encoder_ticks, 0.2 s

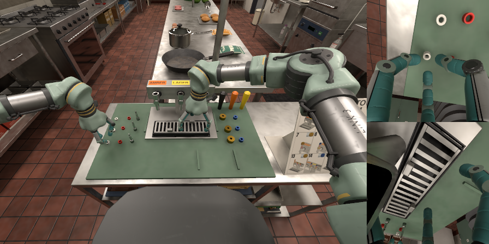R joints 97 15 -113 81 -99 80 37, 544 -42 884, -3 7 -100, -100 -3 3, 109, tips 0 -62 147, 54 31 147, -54 31 147. L joints 90 57 -104 100 -120 91 -27, 487 344 861, 1 0 -100, 71 -70 0, 28, tips 0 22 146, 19 -11 147, -19 -11 147. Torso joints 350. Base. Head 0 48. Camera 106 2 1383, 67 0 -75, 0 -100 0
3156,2216,765,2971,927,2957,2473,109,0,-62,147,54,31,147,-54,31,147,3074,2694,864,3188,685,3078,1737,28,0,22,146,19,-11,147,-19,-11,147,350,0,0,2048,2049,2593

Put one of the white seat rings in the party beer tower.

3156,2216,765,2971,927,2957,2474,109,0,-62,147,54,32,147,-54,31,147,3056,2695,864,3186,680,3062,1744,28,0,22,147,19,-11,147,-19,-11,147,350,0,0,2048,2049,2593
